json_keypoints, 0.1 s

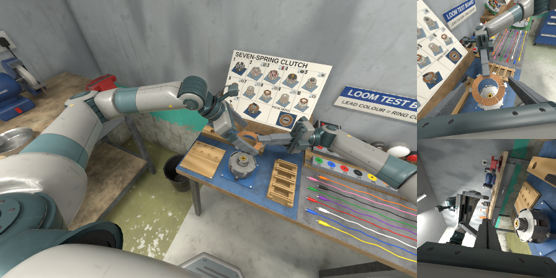R 568 -10 194, -42 91 1, 0 1 -100, 2. L 550 33 213, 30 -64 -71, -90 -43 0, 126. Base. Camera 131 28 633, 63 24 -74, 35 -94 0
{"right": {"points": [618.9, -119.2, 192.8, 568.4, -10.5, 204.8, 568.4, -10.3, 182.4]}, "left": {"points": [513.8, 110.0, 298.3, 483.7, 2.2, 213.3, 615.8, 64.6, 213.1]}, "base": [0.0, 0.0, 0.000]}

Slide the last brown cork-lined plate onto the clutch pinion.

{"right": {"points": [619.0, -119.3, 192.9, 568.4, -10.6, 203.7, 568.4, -10.4, 183.7]}, "left": {"points": [513.8, 110.2, 298.5, 483.8, 2.4, 213.5, 615.8, 64.8, 213.2]}, "base": [-0.2, 0.0, 0.000]}
